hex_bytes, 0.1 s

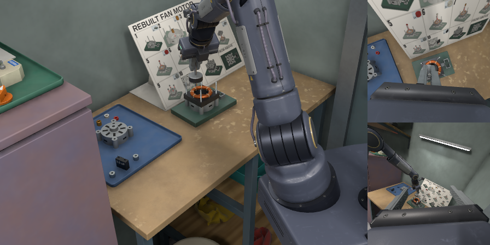R 431 368 1163, -94 7 32, 27 -39 88, 110. L -1 686 1275, -15 90 41, 94 0 33, 8. Base. Camera 857, -3 58 82, 100 5 0

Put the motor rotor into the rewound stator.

8008008008008008000007ED82784C7F480A819FF4800800800
